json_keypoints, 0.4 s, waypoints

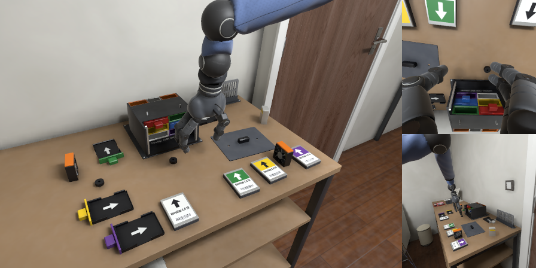R 759 -88 906, 16 1 -99, 4 100 1, 93, tips 0 -58 177, 15 56 178, -15 58 178. Base. Camera 187 274 1388, 70 -44 -56, -51 -86 4
{"arm": {"points": [739.1, -88.8, 1024.2, 756.5, -144.3, 905.0, 760.8, -31.5, 906.6], "thumb": [0.0, -58.5, 176.9], "index": [15.2, 56.4, 178.2], "middle": [-15.2, 57.5, 178.2]}, "base": [0.0, 0.0, 0.000]}

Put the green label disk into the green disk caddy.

{"arm": {"points": [621.1, -158.3, 989.8, 618.3, -211.5, 868.1, 627.8, -98.1, 871.5], "thumb": [0.0, -58.7, 176.9], "index": [15.2, 56.8, 178.2], "middle": [-15.2, 56.9, 178.2]}, "base": [0.1, 0.0, 0.000]}
